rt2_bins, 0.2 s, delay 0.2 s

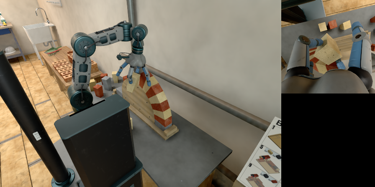R 143 -353 355, 13 17 -98, 52 -85 -8, 51, tips 0 -34 156, 97 0 156, 0 36 157, -97 0 156. Base. Camera -572 113 821, 68 -48 -56, -61 -79 -7

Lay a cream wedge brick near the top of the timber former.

0 138 116 134 122 131 103 197 128 128 128 128 128 128 128 128 128 128 128 128 128 128 128
